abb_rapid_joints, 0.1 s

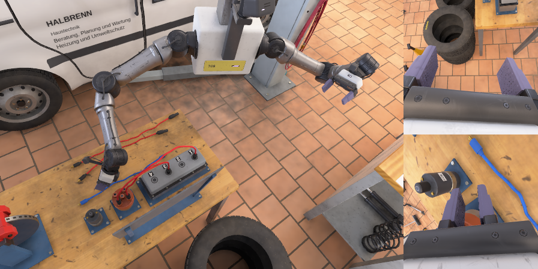R joints 62 64 -78 76 44 -65 -55, 582 -603 131, 33 -48 -81, -92 5 -40, 23. L joints 18 65 29 117 114 -91 140, 387 412 476, 45 -71 -55, -89 -36 -27, 94. Torso joints 358. Camera 1040 -337 1263, -52 16 -84, 12 99 11
T_ROB_R: MoveAbsJ [62.1,63.8,-77.8,76.4,44.2,-64.9,-55.4], vmax, fine, tool0;
T_ROB_R: g_MoveTo 23.1;
T_ROB_L: MoveAbsJ [17.6,64.9,28.6,116.7,114.4,-90.9,140.0], vmax, fine, tool0;
T_ROB_L: g_MoveTo 94.0;
Set_torso [358.5];

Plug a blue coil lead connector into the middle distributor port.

T_ROB_R: MoveAbsJ [62.3,63.1,-80.0,75.0,40.0,-64.6,-60.9], vmax, fine, tool0;
